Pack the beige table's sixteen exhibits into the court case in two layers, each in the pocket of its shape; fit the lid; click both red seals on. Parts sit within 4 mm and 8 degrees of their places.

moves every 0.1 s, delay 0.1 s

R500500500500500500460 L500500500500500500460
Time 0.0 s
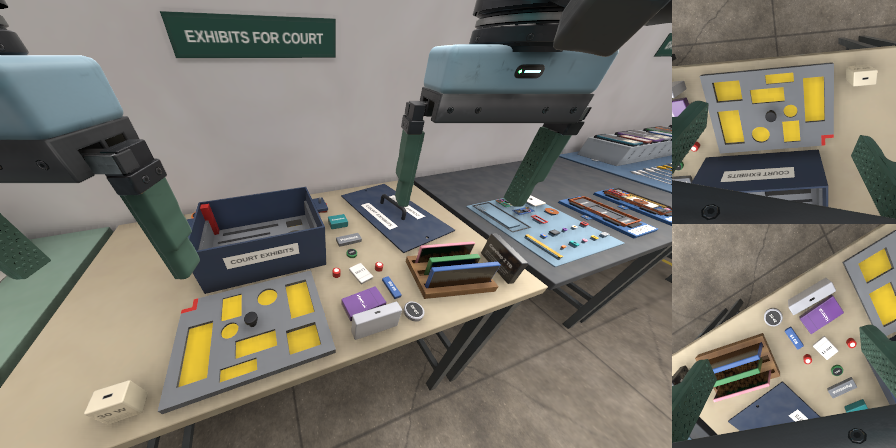C537 R533533302500600500400500501110e600499271 L455534279500600500400500501110e385505264 E500537

R504506504500504500460 L506505503500503500460
R511515510500511500460 L515514507500508500460
R520527517500520500460 L527524513500515500460
R528537524500527500460 L537532519500520500460
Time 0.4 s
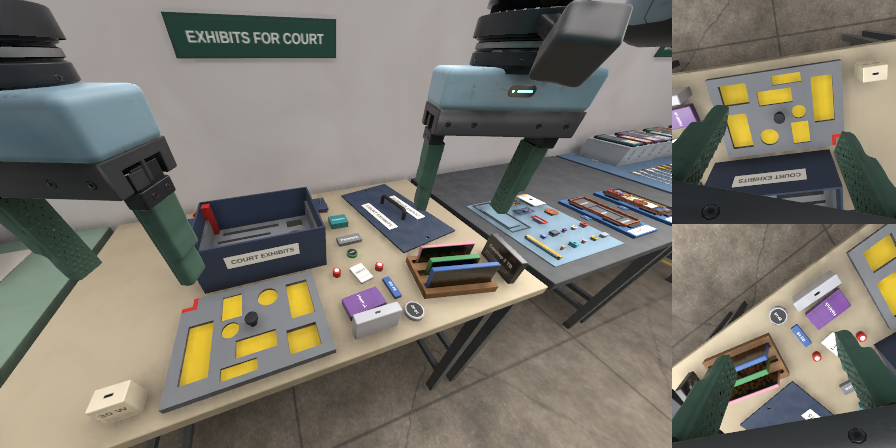C537 R537537304500600500401500513069e602500271 L460539281500600500400500509075e387505267 E500537

R532543529500532500469e520518498 L543538522500523500473
R534546531500534500500e519518498 L546541523500525500500
R534546530501534500500e517520499 L546541523500525500500
R534546530501535500500e515521500 L546542523501526499500e542520528
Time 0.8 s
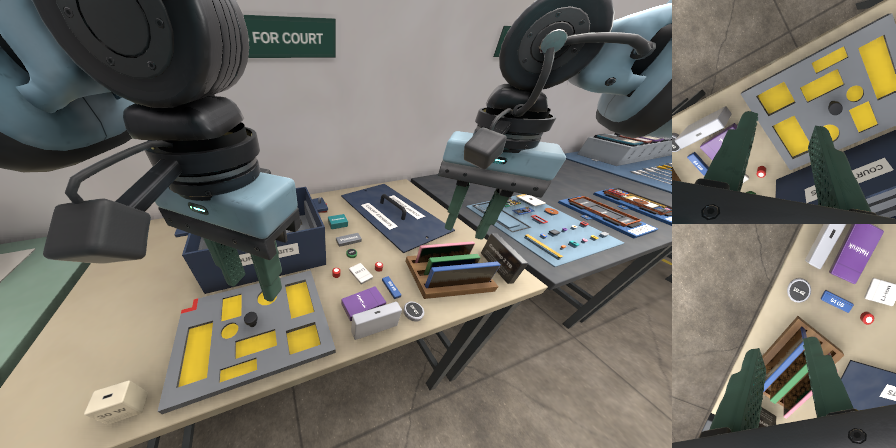C537 R551557317500600499419500558031e610509271 L478555290499600499410500544040e401512281 E500537

R534546530500535500500e512521502 L547542523501526499500e543522524
R534546531501534500500e509520503 L547541523501525499500e544524521
R532544529501532500500e506519504 L546542523500525500500e545528518
R528539526501529500500e503517505 L546541524501526500500e546526514
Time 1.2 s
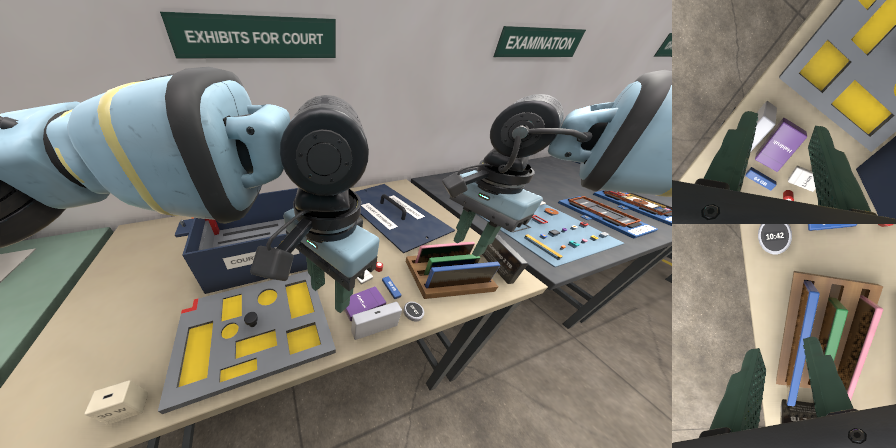C537 R566578330500600500459500591031e615518272 L499574300499600499433500575040e421522292 E500537

R522530520501522500500e501513505 L544540523501524499500e544525509
R514519513500514500500 L539535520501522499500e539523505
R506509506500508500500 L530526515501517499500e531517502
L519517510501511500500
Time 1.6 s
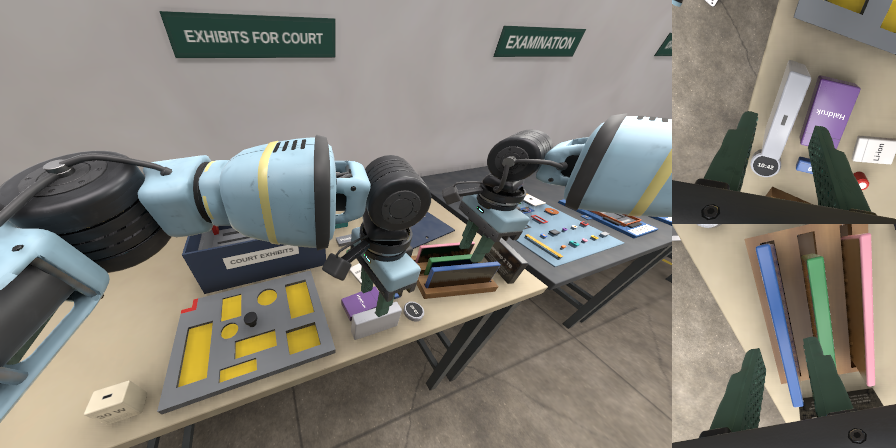C537 R574589337500600499488501599031e616524274 L517590309499600500464500593040e440533297 E500537

R500500500 L510509506501505500500
hold
hold
L499500501500500500500
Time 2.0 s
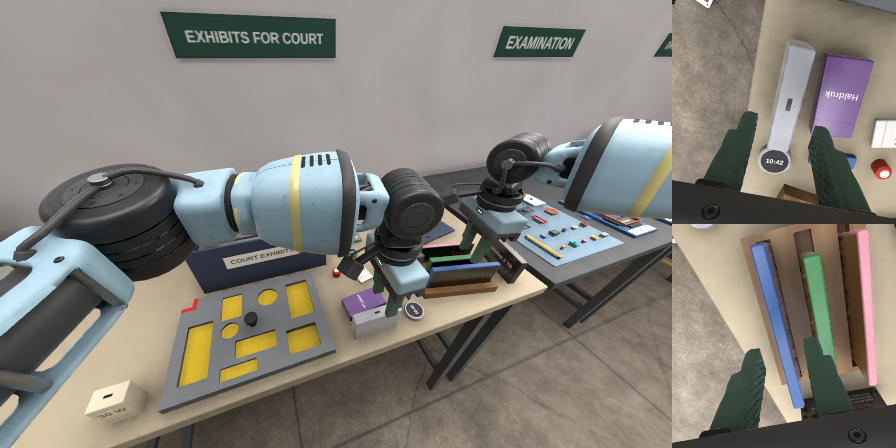C537 R575589337500600500489500599031e616524274 L521594311499600500470500595040e446536297 E500537

hold
L499501500
L497508500
L495516501500499500500
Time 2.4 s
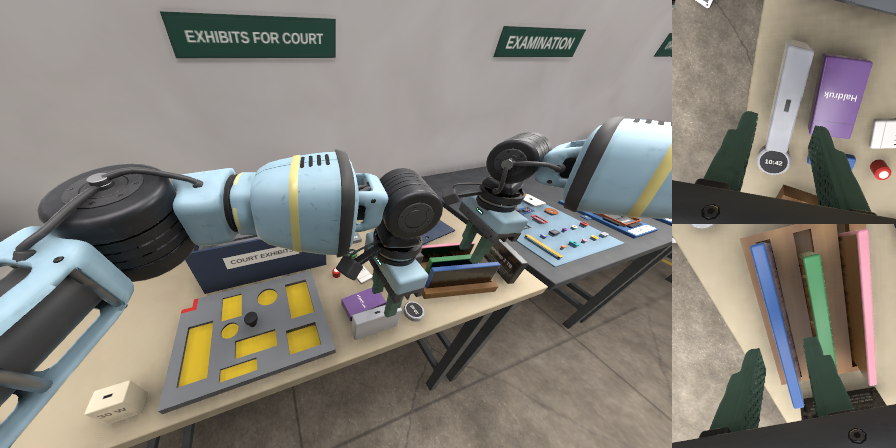C537 R575589337500600500489500599031e616524274 L521595311499600500471500596040e446536297 E500537

L496521501
L499522500
L500518500
L500514500
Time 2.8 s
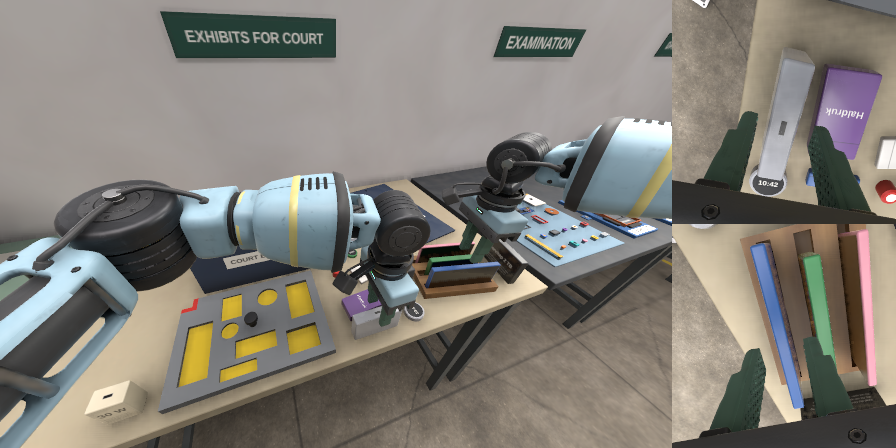C537 R575589337500600500489500599031e616524274 L519604312499600500470500595040e445541297 E500537

L500507500
L500502500
hold
L500500500500500500472
hold
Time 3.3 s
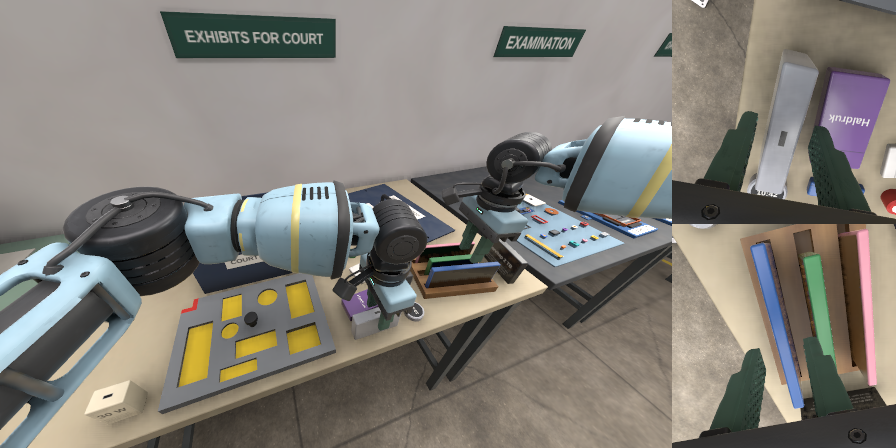C537 R575589337500600500489500599031e616524274 L519606312499600500470500595040e445543298 E500537

hold
hold
hold
hold
L499492500
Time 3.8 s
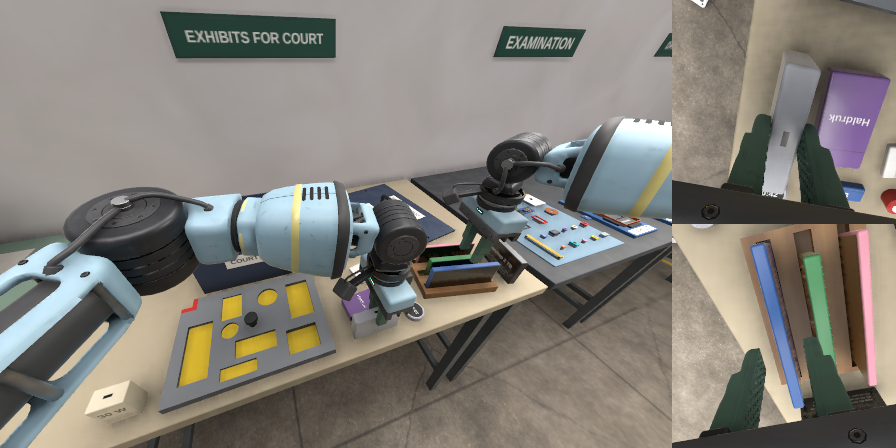C537 R575589337500600500489500599031e616524274 L519606312499600500470500595022e445543298 E500537

L498482501
L493474503e492483499
L486471506
L474472512
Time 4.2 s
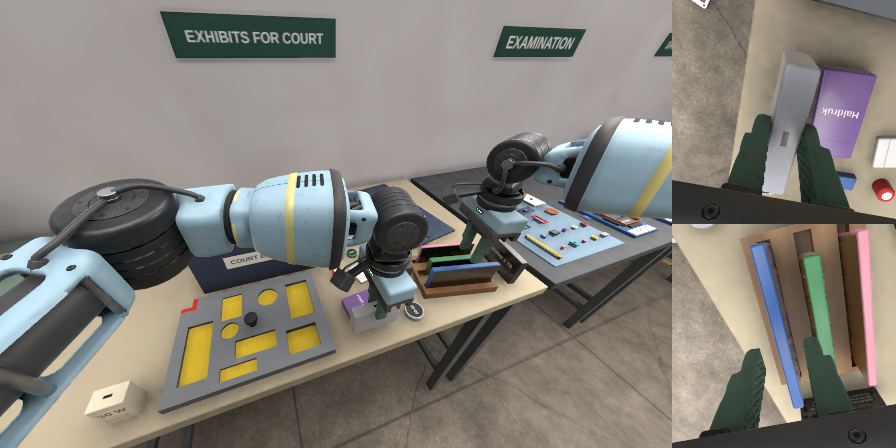C537 R575589337500600500489500599031e616524274 L518600312499600500470500595022e443539297 E500537

L462475517
R500500500 L453477520
L450476521e458488494
L449476522e461487492
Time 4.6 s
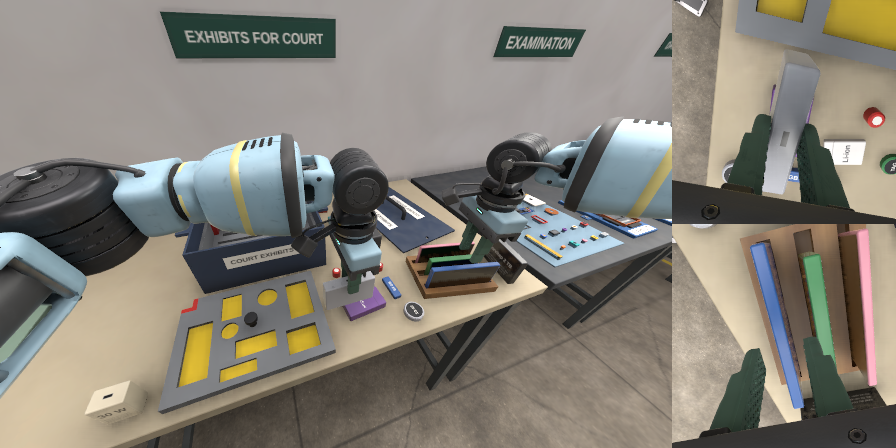C537 R575590337500600500489500599031e616524274 L503589319500600500470500595022e429534297 E500537

L448475523500500500500e462490490
L448475523e465492489
L448476523e469494489
L449476523e474493489
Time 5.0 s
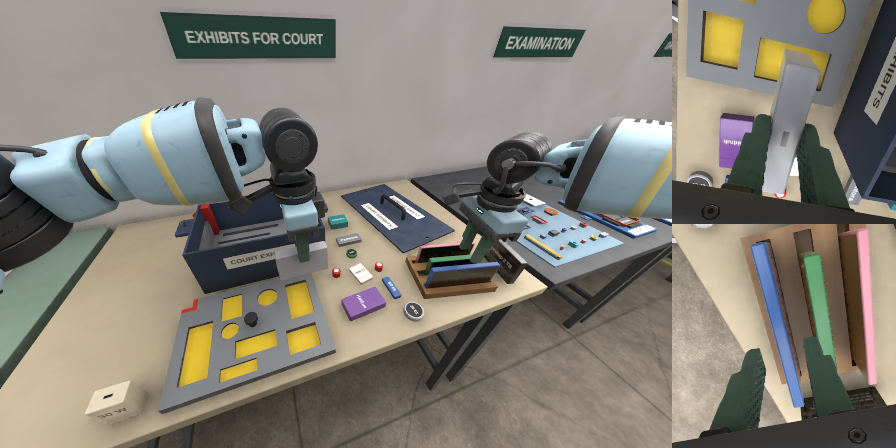C537 R575589337500600500489500599031e616524274 L479578329500600500470500595022e412530293 E500537

L448476523e476491488
L447482523
L448489523
L454497521
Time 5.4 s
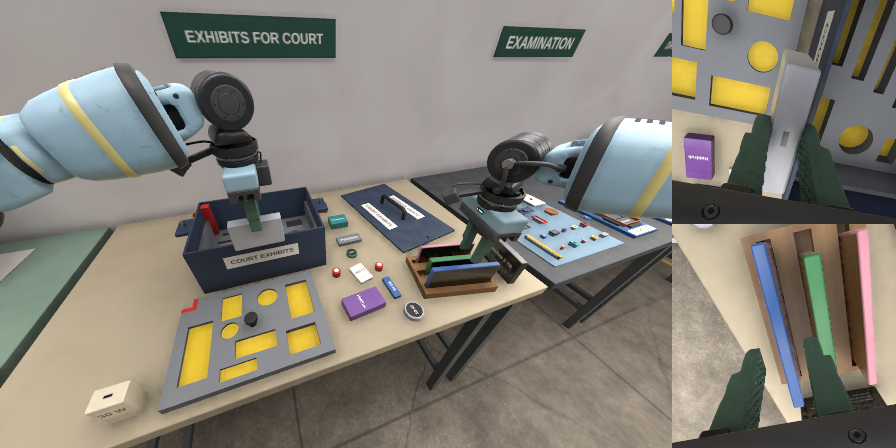C537 R575589337500600500489500599031e616524274 L456568339500600500470500595022e401527288 E500537

L461503517
L473513512
L483524508e492508497
L489537506
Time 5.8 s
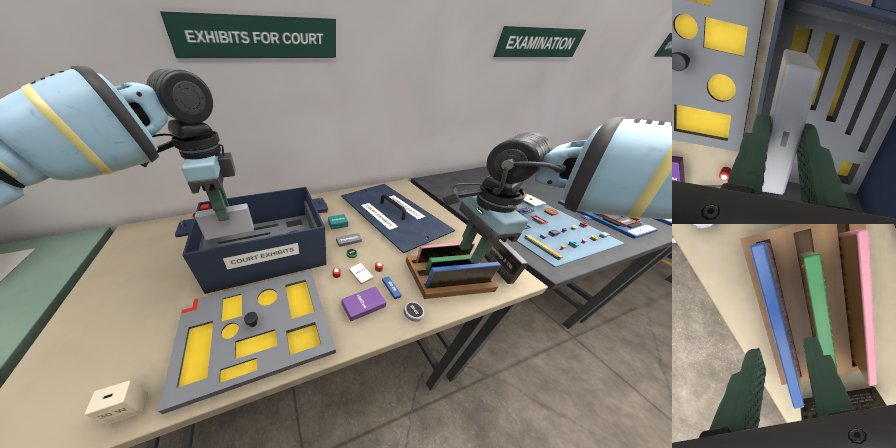C537 R575589337500600500489500599031e616524274 L439570346500600500470500595022e396530285 E500537

L491544504
L494541502
L498532501
L500522500
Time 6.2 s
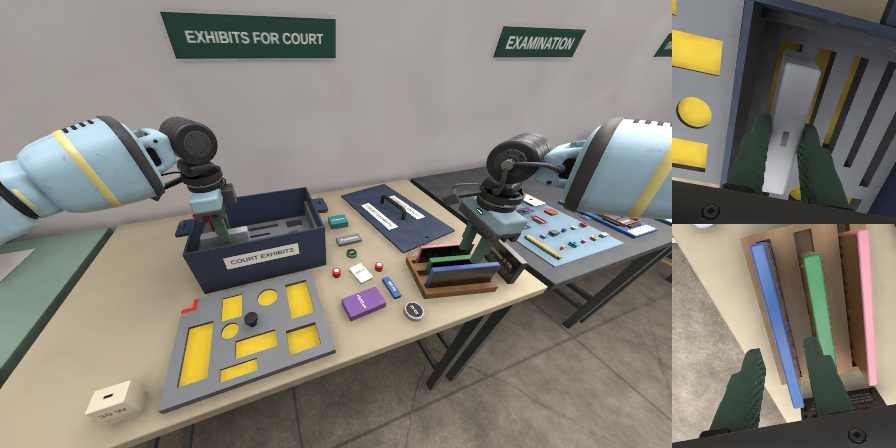C537 R575590337500600500489500599031e616524274 L435588348500600500470500595022e393538285 E500537

L501515500
L500507500
L500502500
hold
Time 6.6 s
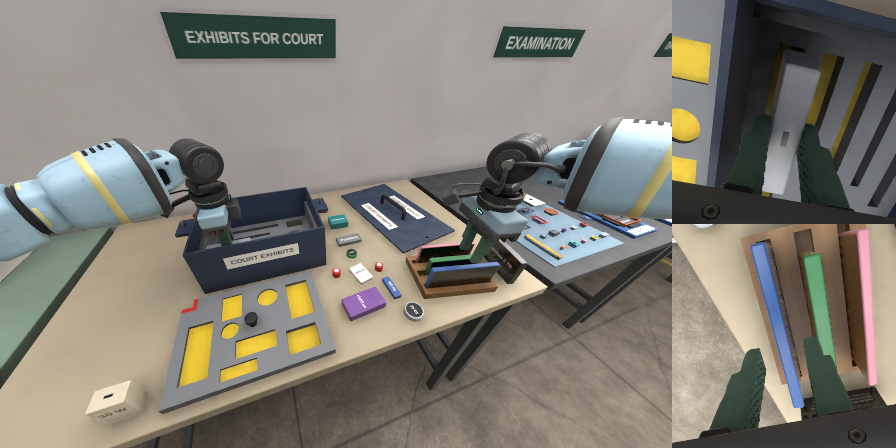C537 R575590337500600500489500599031e616524274 L435596348500600500470500595022e392542285 E500537

hold
R502508499 L501502498
R503516498 L501504496499500501500
R503522498 L501505497498500504500
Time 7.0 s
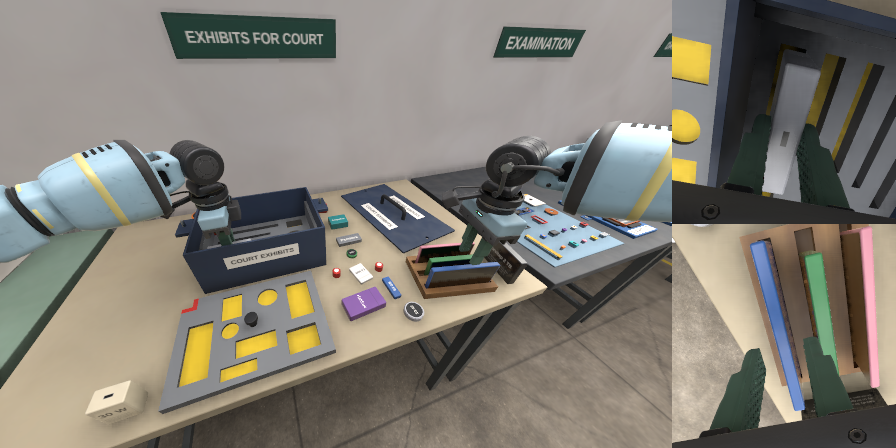C537 R575592337500600500489500599031e616525274 L435596348500600500470500595022e392542285 E500537

R501523499 L502503499498500506500
R500519500 L501504500499500505500e507496504
R500514500500501500469 L500506500
R499507500 L501504500
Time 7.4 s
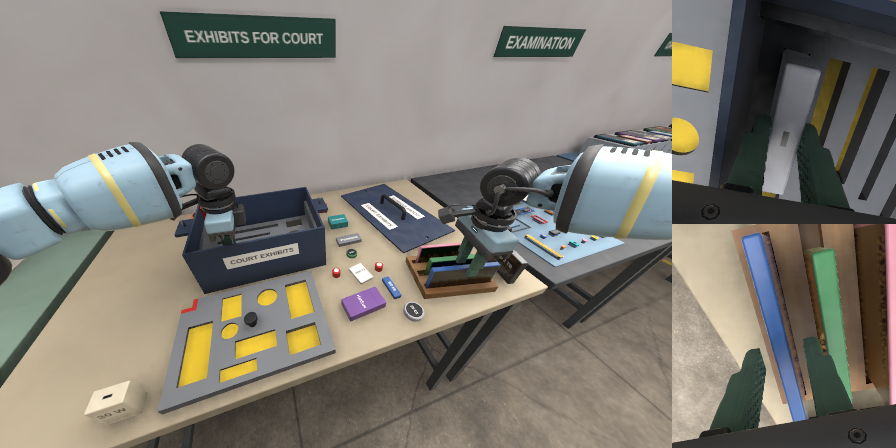C537 R576601337500600500489500599031e617528274 L435598347493600497470500595022e394541286 E500537

R499502500 L502501501
L501502501501500496500
L498505499502500493500
L498504499
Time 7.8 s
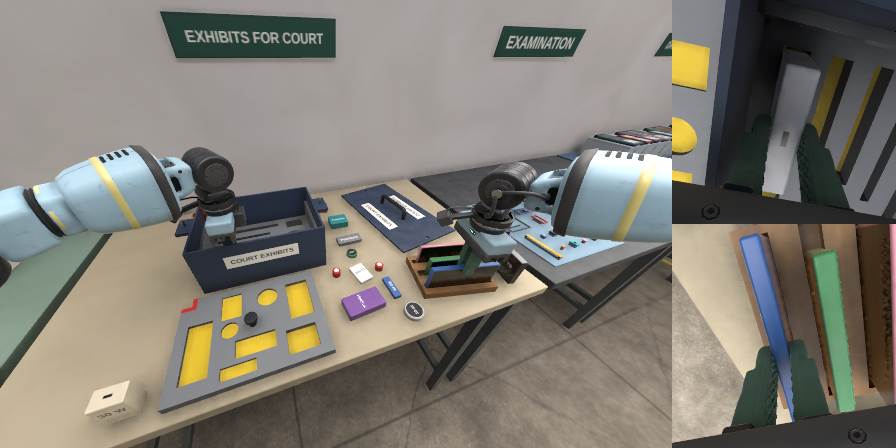C537 R575602337501600500490500600012e617529275 L436600348497600499470500595022e394542286 E500537

hold
hold
hold
R500491500 L499503500
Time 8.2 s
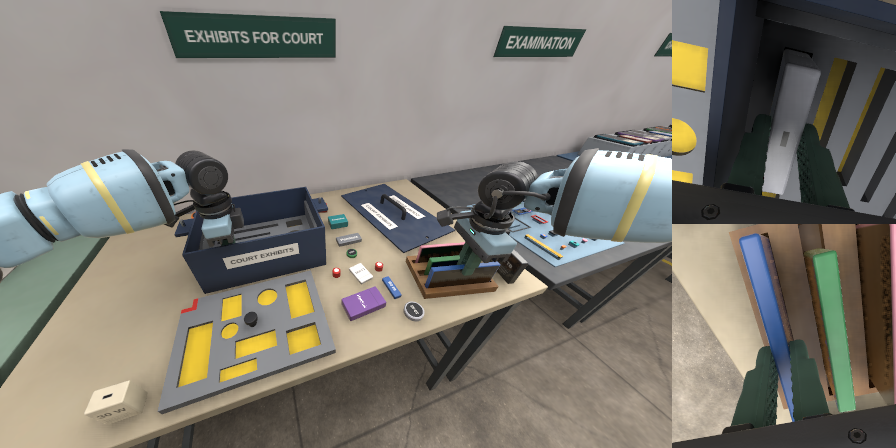C537 R575602337501600500490500600012e617529275 L435601347499600499470500595022e392543285 E500537

R500481501 L499506500
R499467503 L499507499
R497457506e493482500 L499507499
R493453515500502500500e484478505 L500506500
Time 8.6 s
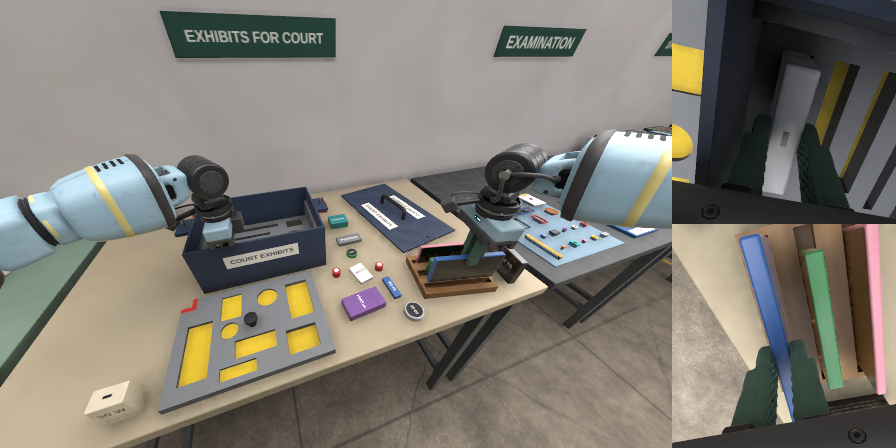C537 R575592338500600500490500600012e617527274 L435603347499600499470500595022e392544285 E500537

R489452524501503500500 L500504500500500500510
R485455533500504500500 L500502500500500499505
R482458539500504500500
R483465538501504500500
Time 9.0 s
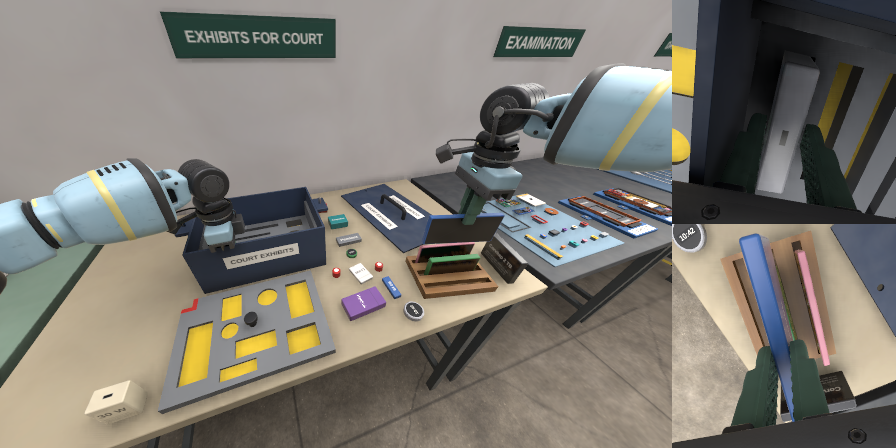C537 R570571350500600499495501600012e606519279 L435605347500600499470501595027e391545285 E500537

R486470533501504499500
R490476525501503499500 L500494500
R492483518501502500500 L500483500
R496490511 L500469499
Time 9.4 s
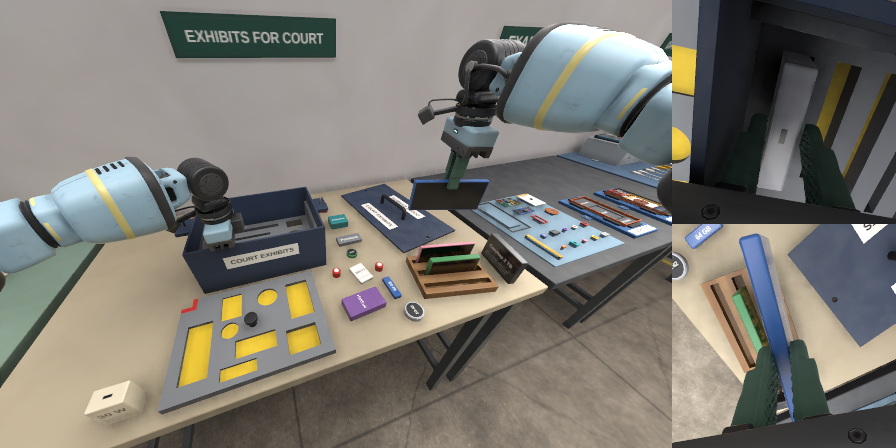C537 R564559362500600500500500600012e585517289 L435603347500600499470501595027e392545285 E500537

L500457499e501480499
L501456498e502478499
L503463495e502482499
L507476487500502501522e498489497
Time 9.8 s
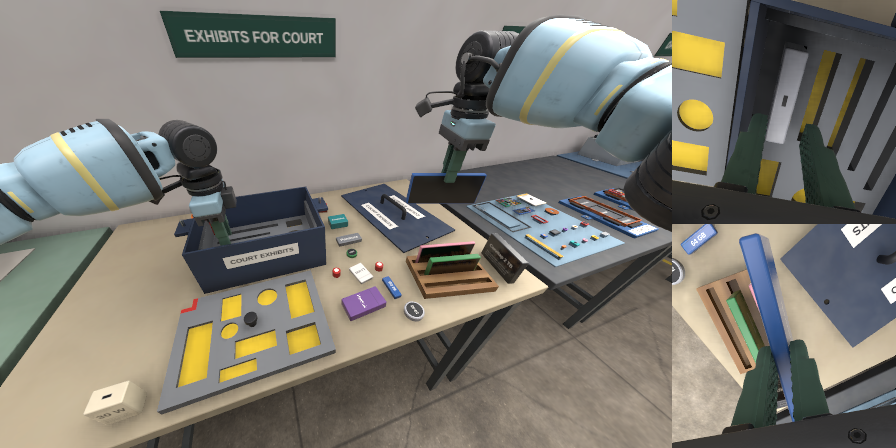C537 R564558364500600500501500600012e579517290 L435585347500600500470501595027e392537284 E500537

L514485478500503500500e493491494
L521497466499504500500
L527499456500506500500
L531505450500507500500
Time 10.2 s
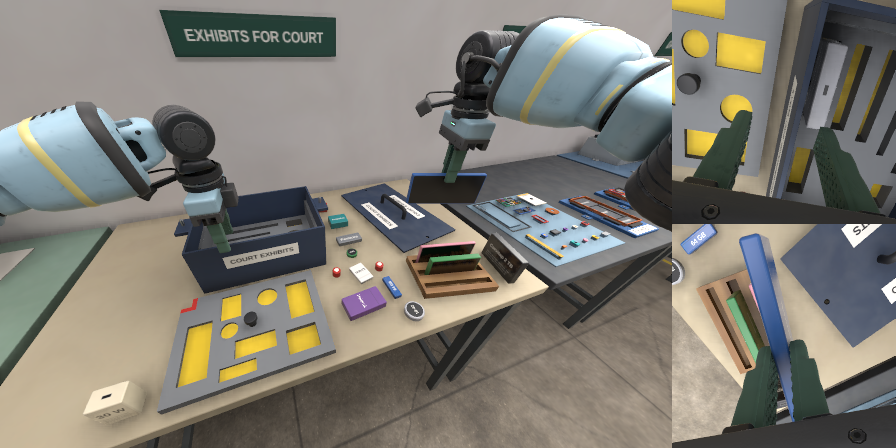C537 R564557364500600500501500600012e579518290 L443580335500600500475500597049e389533282 E500537

L533511448500507500500
L533515448500507500500e499502500
L532516448499507499500e505499503
L532517447499507499500
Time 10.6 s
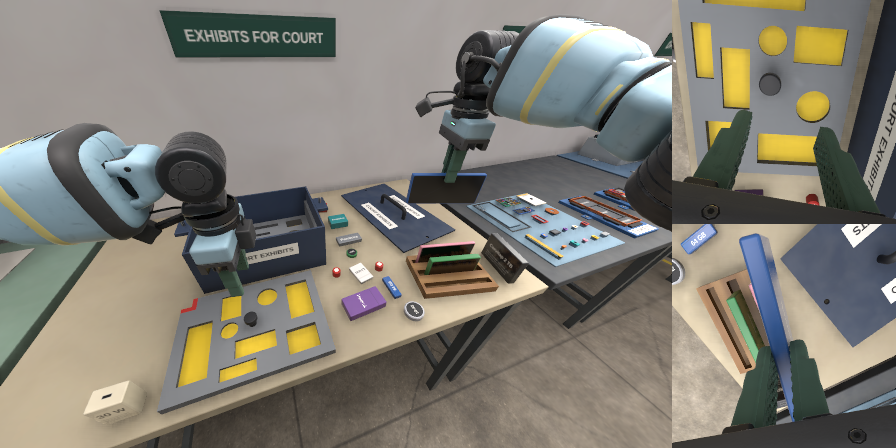C537 R564558364500600500501500600012e579518290 L457585312499600501485499599049e387534281 E500537

L532517448499507500500
L531516450499506500500
L527513456499505499500
L521510466499504499500
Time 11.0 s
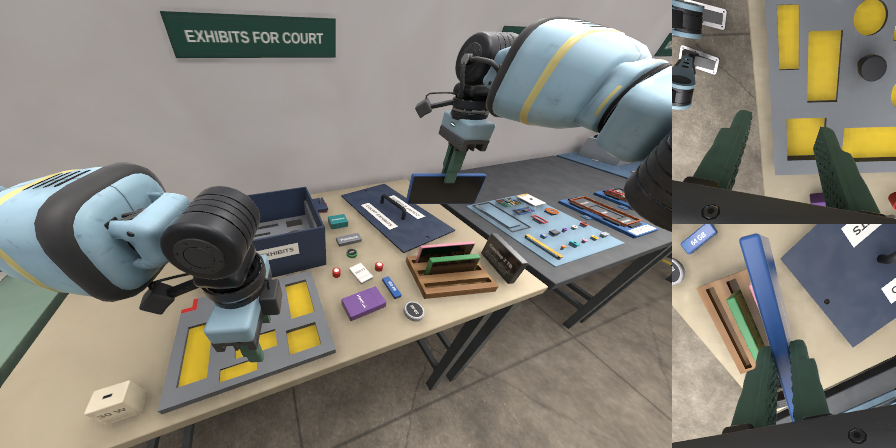C537 R564558364500600500501500600012e579518290 L470592290499600500495500600049e393535285 E500537

L514507478500503499500e514498507
L507504488500502500500e508498504
Le504501502
L501501499
